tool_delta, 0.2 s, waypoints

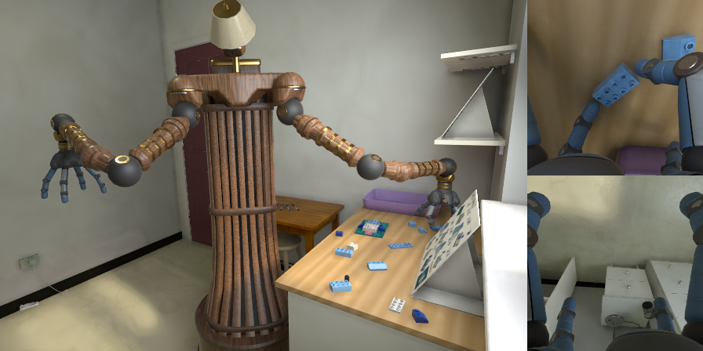R -800 279 1190, 0 100 0, 26 0 -97, 195, tips 0 -110 179, 109 0 179, 0 109 179, -109 0 179. L 826 537 1328, 0 100 0, -96 0 -30, 74, tips 0 47 179, 146 0 158, 0 -47 179, -146 0 158. Base. Camera 566, -1 20 98, 100 4 0

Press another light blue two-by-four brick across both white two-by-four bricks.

R500500500500500500500 L500500503500500500501t500500500i500500500m500500500r500500500 B500500500
